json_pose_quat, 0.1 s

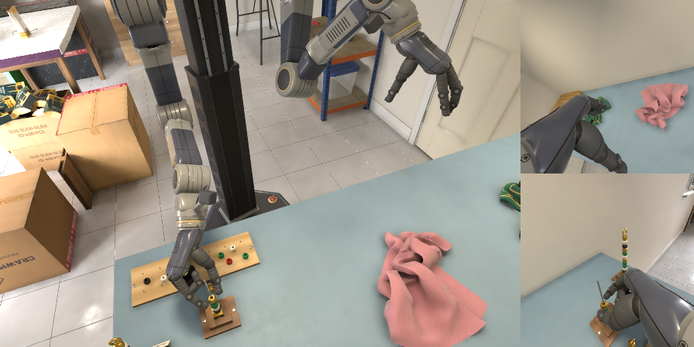R 558 -344 902, 65 19 -73, 27 -96 0, 10, tips 15 29 125, 15 64 126, 7 44 69, -10 41 61, -21 40 55. L 536 200 1121, 8 -4 -100, -94 -34 -6, 96, tips 15 12 123, 21 -106 124, 4 -106 125, -13 -107 122, -28 -104 102. Base. Camera 863 -360 1485, -64 33 -69, 52 85 -8
{"right": {"position": [0.558, -0.344, 0.902], "rotation": [0.050, -0.922, -0.128, -0.361], "gripper": 0.010, "thumb": [0.015, 0.029, 0.125], "index": [0.015, 0.064, 0.126], "middle": [0.007, 0.044, 0.069], "ring": [-0.010, 0.041, 0.061], "little": [-0.021, 0.040, 0.055]}, "left": {"position": [0.536, 0.200, 1.121], "rotation": [0.007, -0.817, 0.575, -0.045], "gripper": 0.096, "thumb": [0.015, 0.012, 0.123], "index": [0.021, -0.106, 0.124], "middle": [0.004, -0.106, 0.125], "ring": [-0.013, -0.107, 0.122], "little": [-0.028, -0.104, 0.102]}, "base": [0.000, 0.000, 0.000]}

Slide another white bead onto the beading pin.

{"right": {"gripper": 0.013, "thumb": [0.015, 0.026, 0.125], "index": [0.015, 0.066, 0.125], "middle": [0.007, 0.044, 0.074], "ring": [-0.010, 0.041, 0.063], "little": [-0.021, 0.040, 0.057]}, "left": {"rotation": [0.008, -0.817, 0.575, -0.046]}}
